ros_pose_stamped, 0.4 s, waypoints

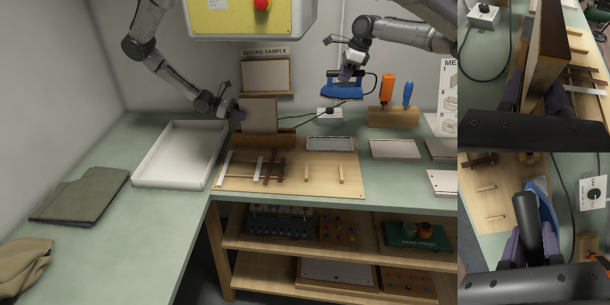R 314 -200 298, -7 34 -94, 98 21 0, 25. L 234 167 147, 20 -92 -34, -98 -21 0, 34. Base. Camera -798 -334 778, 70 41 -58, 42 -90 -13
right_pose: {position: {x: 0.3135, y: -0.1999, z: 0.2979}, orientation: {x: -0.617, y: -0.767, z: -0.109, w: 0.136}}
right_gripper: {position: 0.0248}
left_pose: {position: {x: 0.2345, y: 0.1669, z: 0.1467}, orientation: {x: 0.637, y: -0.514, z: 0.446, w: 0.361}}
left_gripper: {position: 0.0339}
base: {forward: 0.0000, left: 0.0000, turn_left: 0.000}

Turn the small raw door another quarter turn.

right_pose: {position: {x: 0.3143, y: -0.1998, z: 0.3001}, orientation: {x: -0.617, y: -0.767, z: -0.110, w: 0.136}}
right_gripper: {position: 0.0000}
left_pose: {position: {x: 0.2377, y: 0.1552, z: 0.1427}, orientation: {x: 0.640, y: -0.517, z: 0.444, w: 0.355}}
base: {forward: -0.0001, left: 0.0000, turn_left: 0.000}
